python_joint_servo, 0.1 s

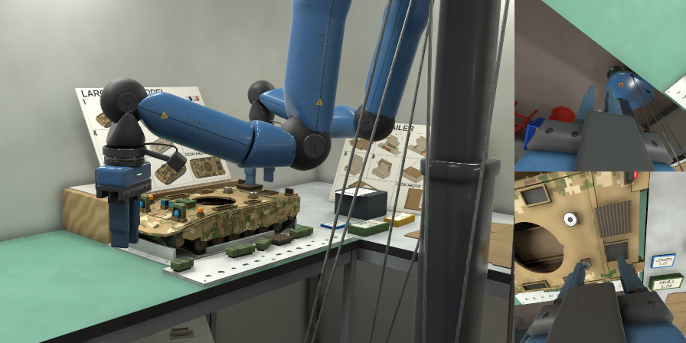R joints -1 6 99 0 -105 9, 474 -207 138, 0 0 -100, -14 -99 0, 62. L joints 54 -3 113 0 -109 -38, 276 482 155, 0 0 -100, 28 -96 0, 22. Torso joints 815. Base. Camera -486 1229 444, 55 -82 -16, -83 -56 3
right.servo_j([-0.023, 0.109, 1.724, -0.004, -1.830, 0.162])
right.gripper.move(0.062)
left.servo_j([0.939, -0.053, 1.964, 0.003, -1.907, -0.655])
left.gripper.move(0.022)
torso.move(0.815)
base.move(0.000, 0.000, 0.000)

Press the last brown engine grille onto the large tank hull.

right.servo_j([-0.119, -0.015, 1.830, 0.000, -1.815, 0.258])
right.gripper.move(0.060)
left.servo_j([0.937, -0.053, 1.964, 0.002, -1.907, -0.654])
